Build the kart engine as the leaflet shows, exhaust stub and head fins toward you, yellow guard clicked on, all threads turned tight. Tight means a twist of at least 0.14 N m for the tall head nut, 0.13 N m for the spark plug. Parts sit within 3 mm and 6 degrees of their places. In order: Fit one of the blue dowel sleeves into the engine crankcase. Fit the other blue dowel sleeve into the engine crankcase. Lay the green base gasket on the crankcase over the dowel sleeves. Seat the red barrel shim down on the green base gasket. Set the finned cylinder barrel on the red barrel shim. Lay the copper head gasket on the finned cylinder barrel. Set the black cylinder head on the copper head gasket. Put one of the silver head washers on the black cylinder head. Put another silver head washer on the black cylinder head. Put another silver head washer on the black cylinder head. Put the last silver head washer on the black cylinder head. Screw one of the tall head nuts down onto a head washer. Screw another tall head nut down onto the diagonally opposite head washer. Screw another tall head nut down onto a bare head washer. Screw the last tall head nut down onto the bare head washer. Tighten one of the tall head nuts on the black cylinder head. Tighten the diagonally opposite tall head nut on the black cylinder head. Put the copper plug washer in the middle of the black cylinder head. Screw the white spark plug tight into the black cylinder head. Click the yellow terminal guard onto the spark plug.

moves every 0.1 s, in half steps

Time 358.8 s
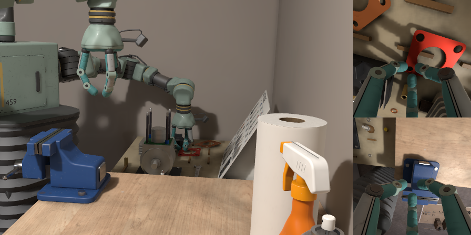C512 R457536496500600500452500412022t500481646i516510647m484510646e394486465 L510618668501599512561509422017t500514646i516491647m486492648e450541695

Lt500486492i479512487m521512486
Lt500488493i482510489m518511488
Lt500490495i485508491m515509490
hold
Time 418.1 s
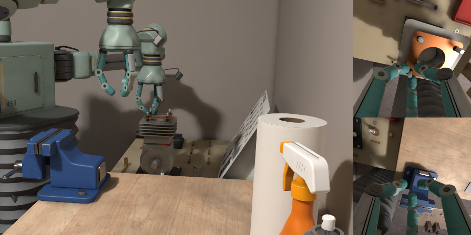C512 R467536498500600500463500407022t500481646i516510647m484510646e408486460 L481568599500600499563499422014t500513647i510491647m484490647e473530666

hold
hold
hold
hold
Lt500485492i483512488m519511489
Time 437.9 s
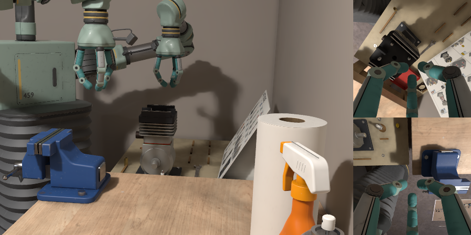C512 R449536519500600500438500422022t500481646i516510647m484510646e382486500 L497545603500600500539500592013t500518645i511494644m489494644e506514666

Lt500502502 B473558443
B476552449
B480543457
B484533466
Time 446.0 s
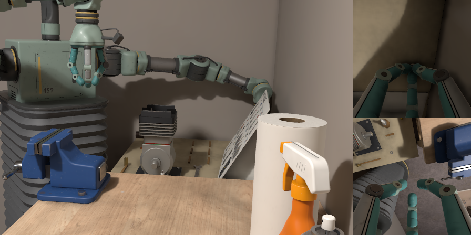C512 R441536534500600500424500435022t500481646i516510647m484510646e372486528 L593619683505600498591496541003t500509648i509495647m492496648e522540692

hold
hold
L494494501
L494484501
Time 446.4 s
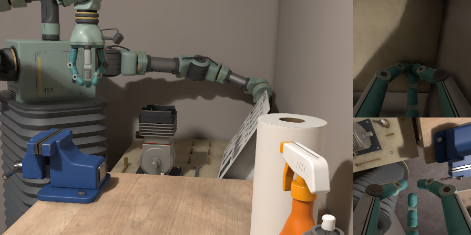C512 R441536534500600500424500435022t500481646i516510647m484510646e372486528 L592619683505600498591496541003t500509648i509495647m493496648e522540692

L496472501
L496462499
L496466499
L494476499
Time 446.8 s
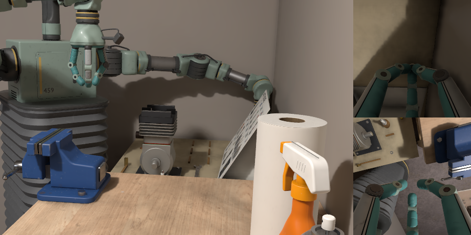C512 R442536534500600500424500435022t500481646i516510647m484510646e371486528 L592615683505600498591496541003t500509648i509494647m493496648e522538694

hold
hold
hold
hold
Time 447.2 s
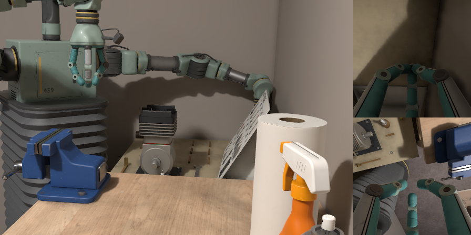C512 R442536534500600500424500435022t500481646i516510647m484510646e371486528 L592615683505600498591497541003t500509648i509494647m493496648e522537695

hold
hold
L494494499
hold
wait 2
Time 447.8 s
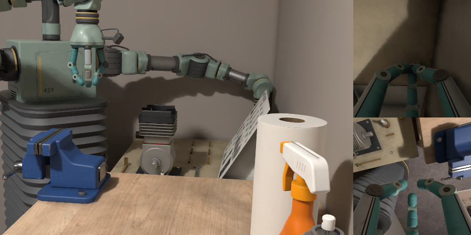C512 R442536534500600500424500435022t500481646i516510647m484510646e371486528 L592615683505600498591497541003t500509647i509494647m493496648e522537695

L494474501
L496450501500502500500
L496410501500506500500
L496380501500512500500
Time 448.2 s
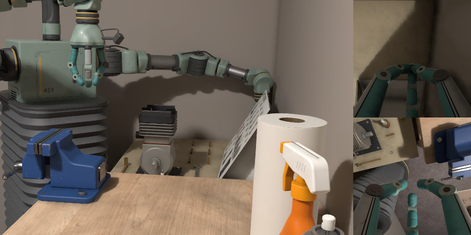C512 R442536534500600500424500435022t500481646i516510647m484510646e371486528 L592607683504600498592497539003t500509647i509494647m493496648e521535697

L496354501502518500500
L496340501502522500500e496450499
L496334501502522500500e499442488
L494330499502524500500e501436477
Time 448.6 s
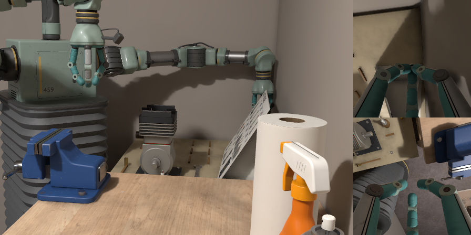C512 R442536534500600500424500435022t500481646i516510647m484510646e371486528 L592583683505600498596496529003t500509647i509494647m493496648e520528699

L488332490502524500500e502430471
L478334476502528500500
L465346450502530502500
L451362427502532502500
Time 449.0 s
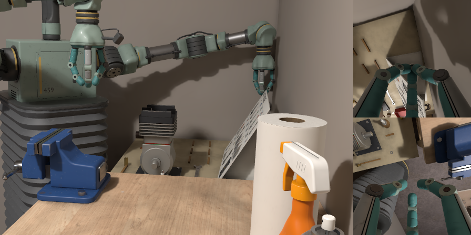C512 R442536534500600500424500435022t500481646i516510647m484510646e371486528 L590559679504600498599496514003t500509647i509494647m493496648e520518696

L435392402503532503500
L425422383503530503500
L416452369503528505500
L413474364503526505500
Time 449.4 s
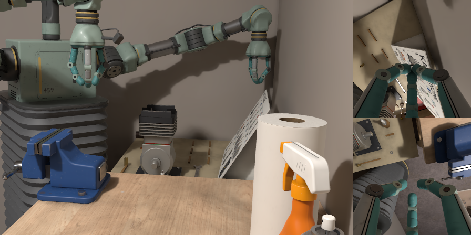C512 R442536534500600500424500435022t500481646i516510647m484510646e371486528 L579547661503600499600497498003t500509647i509494647m493496648e519511694

L406488361501526506500
L402498364501526506500
L395502367499524504500
L390506373498524502500
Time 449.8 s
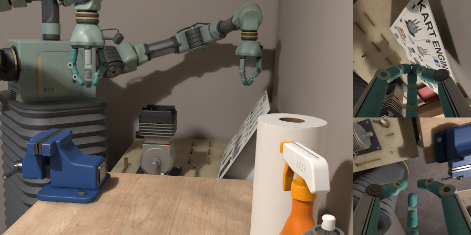C512 R442536534500600500424500435022t500481646i516510647m484510646e371486528 L565547639500600500599500484003t500509647i509494647m493496648e520510690

L385508378498524500500
L380512383498526500500
L377512386498526500500
L372514391498526502500
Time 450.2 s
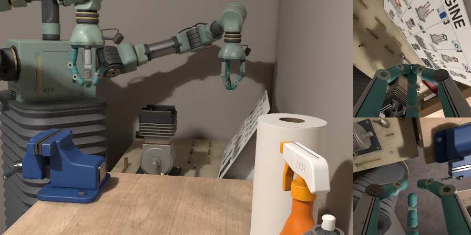C512 R442536534500600500424500435022t500481646i516510647m484510646e371486528 L547549621500600500596500471003t500509647i509494647m493496648e522510685

L369516396498524502500
L365520401498524502500
L362520403498524500500
L361522408498524500500
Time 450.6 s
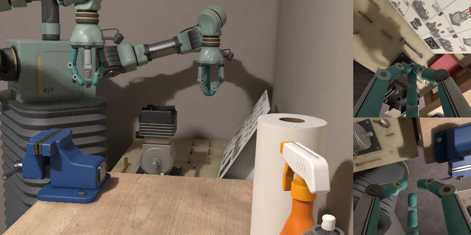C512 R442536534500600500424500435022t500481646i516510647m484510646e371486528 L526552605500600500591500458003t500509647i509494647m493496648e523510675

L359522410500524500500
L360522412500524502500e500494396
L365522415500524502500e494494391
L374520421498522502500
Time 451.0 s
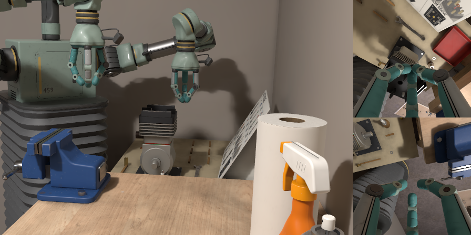C512 R442536534500600500424500435022t500481646i516510647m484510646e372486528 L506556591500600501585500447003t500509647i509494647m493496648e524509659

L396516437498518500500
L420512452498514500500
L451506472
hold
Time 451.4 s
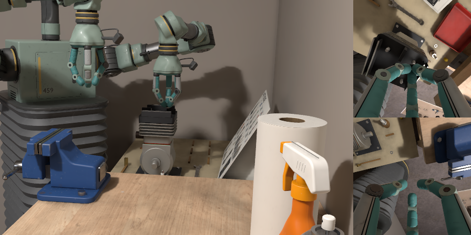C512 R441536534500600500424500435022t500481646i516510647m484510646e372486528 L494558583500600500581500441003t500509647i509494647m493496648e522508647

hold
hold
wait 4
L498500502
hold
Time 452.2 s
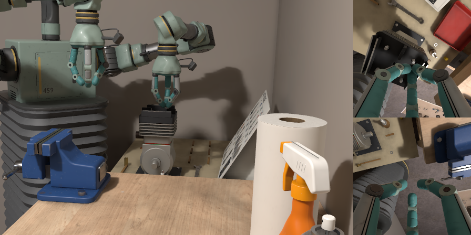C512 R442536534500600500424500435022t500481646i516510647m484510646e372486528 L493558583500600500580500441003t500509647i509494647m493496648e522509646

hold
L498498500
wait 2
L498506500
L500514500
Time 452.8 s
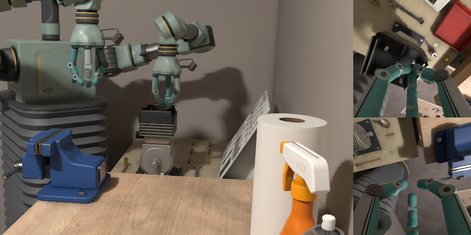C512 R442536534500600500424500435022t500481646i516510647m484510646e372486528 L493559583500600500580500441003t500509647i509494647m493496648e522509646

L500520500
L500518498
L498516498
L498514500
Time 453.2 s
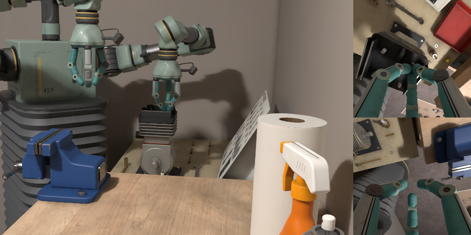C512 R442536534500600500424500435022t500481646i516510647m484510646e372486528 L494562582500600500580500441003t500509647i509494647m493496648e523511646

L496510501
hold
hold
hold
Lt500490495i489507493m512507492
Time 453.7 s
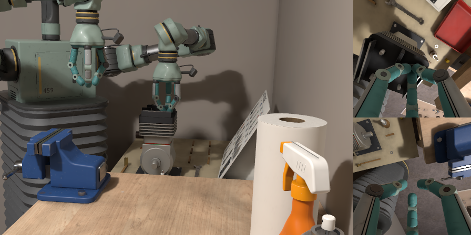C512 R442536534500600500424500435022t500481646i516510647m484510646e372486528 L494563582500600500581500441003t500509648i509495647m493496648e523512646

Lt500497497i495503496m505503495
Lt500504499i502499499m496498498
Lt500507499i505497499m493496499
Lt500507500i506497500m493496500
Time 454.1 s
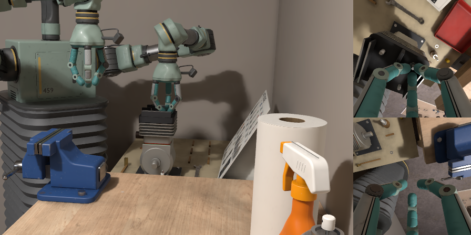C512 R442536534500600500424500435022t500481646i516510647m484510646e372486528 L494564582500600500580500441011t500514646i511493646m489494646e523512646

Li504498501
Lt500501500
Lm498499501
Li502499501
Li503498501
Lm498500501
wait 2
L498478502i503498501m497500501
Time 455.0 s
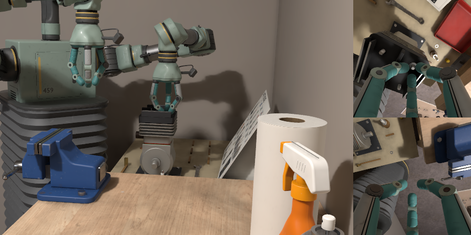C512 R442536534500600500424500435022t500481646i516510647m484510646e372486528 L494563582500600500580500441015t500516646i513493646m487492646e523512646

L498456502i503498502
L498424500m498500501
L496406501i499500500m501500500
L496406501i498501499
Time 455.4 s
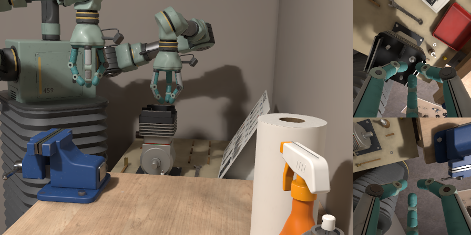C512 R442536534500600500424500435022t500481646i516510647m484510646e372486528 L494553582500600500580500441018t500516646i515491647m485492647e521507646

L496420501
L498446500
hold
hold
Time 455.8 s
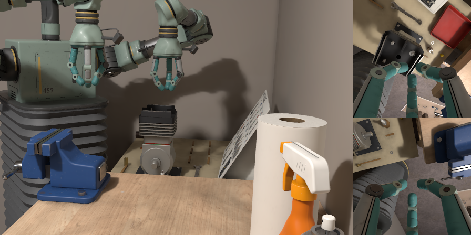C512 R441536534500600500424500435022t500481646i516510647m484510646e372486528 L494545582500600500580500441017t500516646i514491647m486492647e519501646

hold
hold
hold
B500498504
B501494512
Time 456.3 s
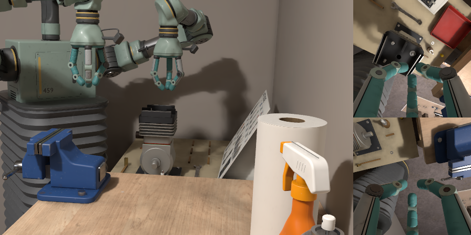C512 R442536534500600500424500435022t500481646i516510647m484510646e372486528 L494545583500600500581500441017t500516646i514492647m486492647e519500647

B502489523
B504484532
B505480541
B506476549
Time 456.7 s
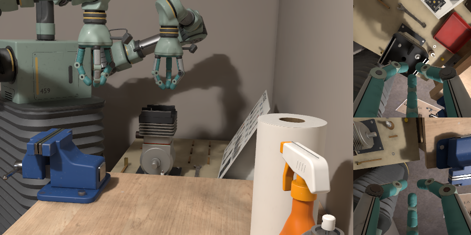C512 R447536535500600500431500428022t500481646i516510647m484510646e377486523 L494545588500600500586500449017t500516646i514492647m486492647e514500653

B507472558
B508468565
B509465571
B510463576
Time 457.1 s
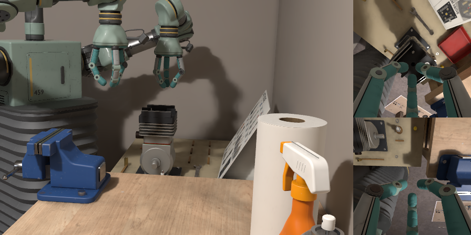C512 R457536538500600500445500416022t500481646i516510647m484510646e390486514 L494545599500600500594500466017t500516646i514492647m486492647e502500666

B510461581
B511460584
B511458587
B512458588
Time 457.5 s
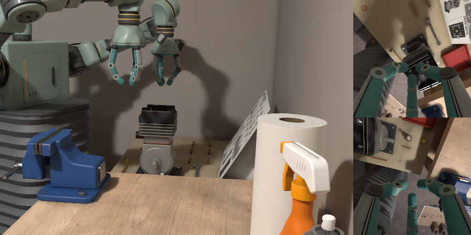C512 R469536544500600500467500406022t500481646i516510647m484510646e409486505 L490545613500600500599500489017t500516646i514492647m486492647e483500679

B512457589
B512458588
L498498498 B512458586
B511460583
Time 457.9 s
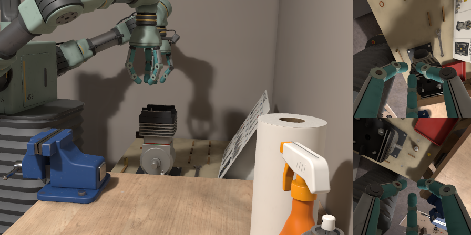C512 R480536553500600500490500400022t500481646i516510647m484510646e431486501 L483545625500600500599500513017t500516646i514492647m486492647e460500688

B510462579
B509464575
B509467569
B508470562
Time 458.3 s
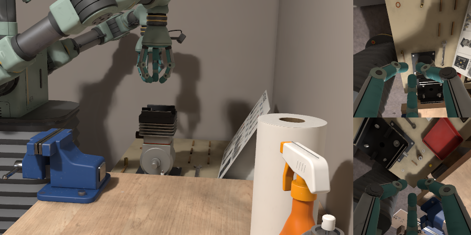C512 R486536563500600500511500401022t500481646i516510647m484510646e450486502 L475545634500600500594500533017t500516646i514492647m486492647e439500691

B507474554
B505478546
B504482537
B503486528
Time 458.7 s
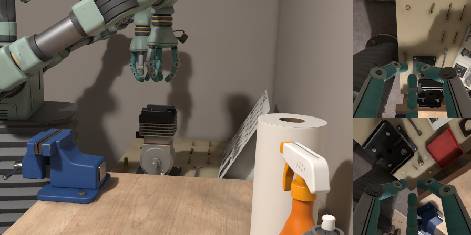C512 R490536569500600500523500403022t500481646i516510647m484510646e462486505 L470545638500600500590500545017t500516646i514492647m486492647e426500690

B502491518
B501496509
hold
hold
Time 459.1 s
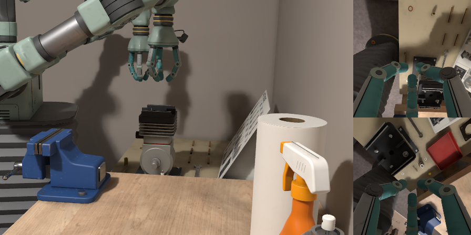C512 R490536571500600500525500403022t500481646i516510647m484510646e465486505 L469545639500600500588500547017t500516646i514492647m486492647e422500690

hold
hold
hold
R510502479500508500500 L513482501
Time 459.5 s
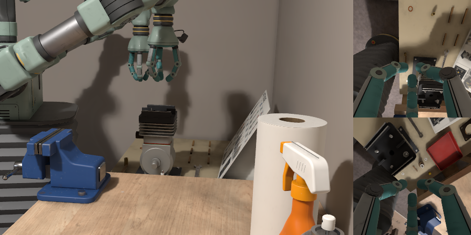C512 R490536571500600500525500403022t500481646i516510647m484510646e465486505 L469545639500600500588500547017t500516646i514492647m486492647e422500690

R523512464500518500500 L530468508
R535540447500534500500 L556450514
R538576440500548500500 L576444518
R534614448500556500500 L580454517502500500500
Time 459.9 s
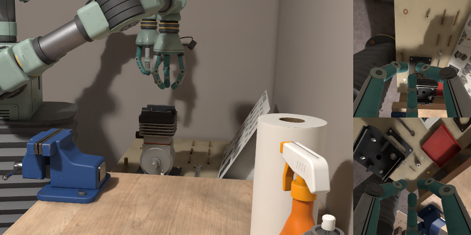C512 R495543564500600500508500400022t500481646i516510647m484510646e466489501 L477538642500600499588501547017t500516646i514492647m486492647e424496686

R522640462500560500500 L569472517
R515654474500558500500 L546488512
R508660482500558500500
R506660482500558500500
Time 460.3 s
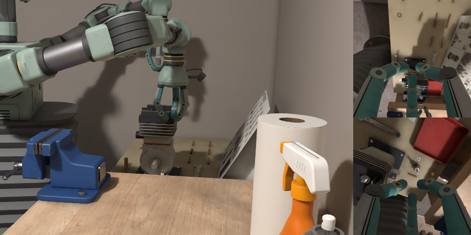C512 R499567559500600500476500403022t500481646i516510647m484510646e471504495 L485536644500600500588500547017t500516646i514492647m486492647e428494681

R507662484500558500500
R508662482502558500500
R509662484502558500500
R507654484500556498500
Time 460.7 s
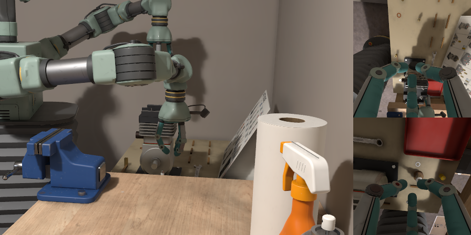C512 R500593557499600500448500415022t500481646i516510647m484510646e475521492 L485536644500600500588500547017t500516646i514492647m486492647e428494681

R505642487500552498500
R502616491500542498500
R499588494500532500500
R499552496
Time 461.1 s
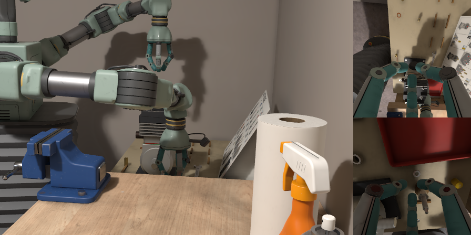C512 R501611556500600500430500429022t500481646i516510647m484510646e476535492 L485536644500600500588500547017t500516646i514492647m486492647e428494681

R500526498500510500500
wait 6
R498496500
hold
hold
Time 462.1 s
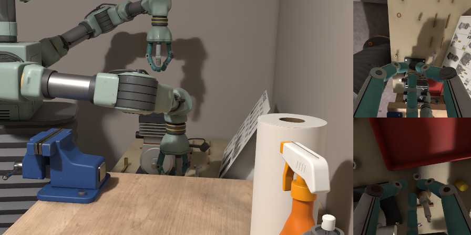C512 R501613556500600500428500431022t500481646i516510647m484510646e476537492 L485536644500600500588500547017t500516646i514492647m486492647e428494681

R498498502t500491500i508504500m493504500
R498502502502500498500t500488500i510506500m490505500
R498506502
R498510500
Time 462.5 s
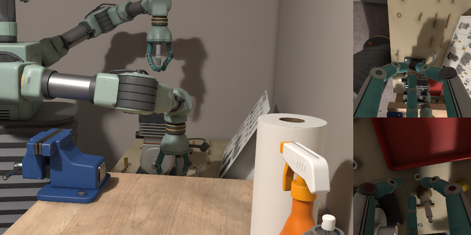C512 R501614556500600500428500431041t500471646i524514647m476514646e476537493 L485536644500600500588500547017t500516646i514492647m486492647e428494681

R498514500500500500500
R498516500
R498516500
R498516498
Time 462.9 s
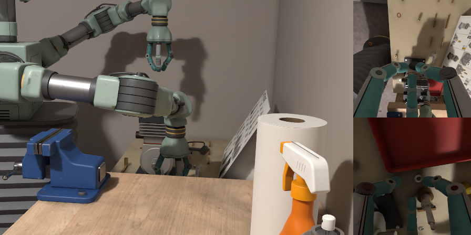C512 R501616556500600500428500431045t500469646i526515647m474515646e476539493 L485536644500600500588500547017t500516646i514492647m486492647e428494681

R498514498
R498514498
R498512498
R498510498
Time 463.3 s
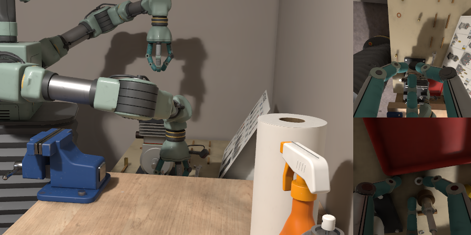C512 R501619556500600500428500431045t500469646i526515647m474515646e476541493 L485536644500600500588500547017t500516646i514492647m486492647e428494681

hold
hold
hold
Rt500504500i496497500m503499500
Rt500505500m504498500
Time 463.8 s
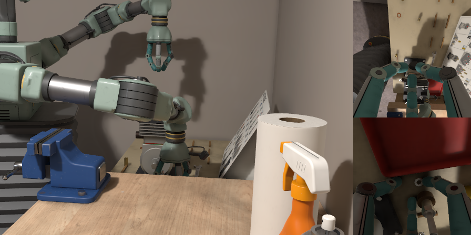C512 R501620556500600500428500431042t500471646i525515647m475514646e476541493 L485536644500600500588500547017t500516646i514492647m486492647e428494681

Ri495497500
Rt500505500i495497500m504498500
Rt500505500i495497500m504498500
Rt500505500i495497500m504498500
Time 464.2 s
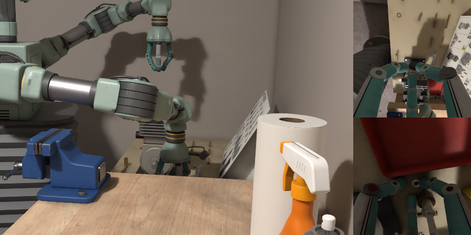C512 R501620556500600500428500431030t500478646i519511647m480512646e476541493 L485536644500600500588500547017t500516646i514492647m486492647e428494681

Rt500505500i495497500m504498500
Rt500505500i495497500m504498500
Rt500505500i495497500m504498500
Rt500505500i495497500m504498500
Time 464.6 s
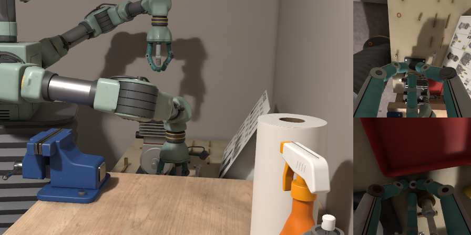C512 R501620556500600500428500431018t500484646i514508647m484510646e476541493 L485536644500600500588500547017t500516646i514492647m486492647e428494681

Rt500505500i495497500m504498500
Rt500505500i495497500m504497500
Rt500505500i495497499m504497500
R498500500t500505500i495497499m504497500
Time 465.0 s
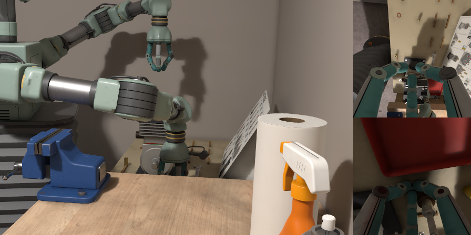C512 R501620556500600500428500431006t500490646i509505647m488507647e476541493 L485536644500600500588500547017t500516646i514492647m486492647e428494681

Rt500504500i495497500m504498500
Rt500499500i498499500m504498500
Ri500499500m504498500
Rt500503499i497498498m502499499
Rt500507498i492496496m506496496
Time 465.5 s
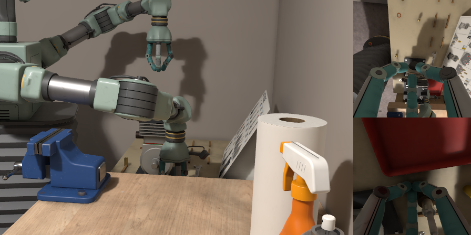C512 R501619557500600500428500431003t500490647i507504647m491505647e476541493 L485536644500600500588500547017t500516646i514492647m486492647e428494681

Rt500510495i488493493m510494493
Rt500511495i487492492m511493493
hold
Rt500510495
